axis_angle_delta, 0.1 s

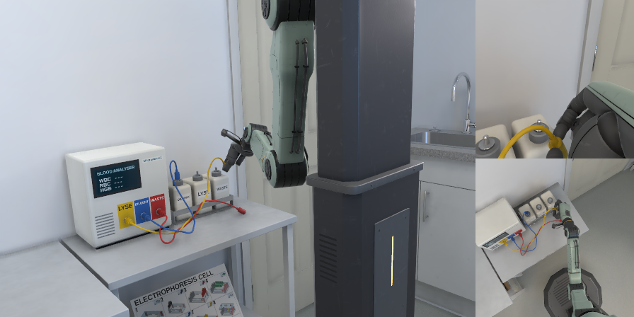R 659 -220 181, 52 26 -81, 66 -72 20, 3, tips 22 40 128, 24 72 131, 8 54 76, -14 51 67. Base. Camera -609 738 550, 76 -62 -21, -64 -77 -5

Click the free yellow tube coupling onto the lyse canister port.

position: 1.4 2.8 1.3; rotation: 0.77 -0.32 -0.56 13.5; gripper: 0.0; thumb: 0.4 2.4 -1.3; index: 0.5 -2.4 -1.6; middle: 0.0 0.0 0.0; ring: 0.0 -0.1 0.0
base: 0.0 0.0 0.0
